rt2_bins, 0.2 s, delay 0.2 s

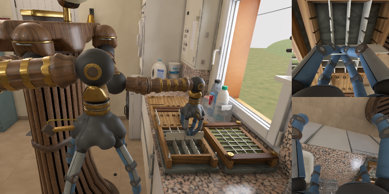R 615 -470 323, 0 0 -100, 0 100 0, 195, tips 0 -110 179, 109 0 179, 0 109 179, -109 0 179. L 707 180 138, -1 0 -100, -23 -97 0, 7, tips 0 14 178, 13 1 178, -1 -13 178, -13 0 179. Base. Camera 895 -788 697, -41 84 -35, 89 45 4

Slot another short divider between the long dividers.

0 128 128 128 128 128 128 0 128 128 128 128 128 128 128 128 128 128 128 128 129 128 125 127 130 126 255 128 128 128 128 128 128 129 127 129 128 129 128 128 128 128
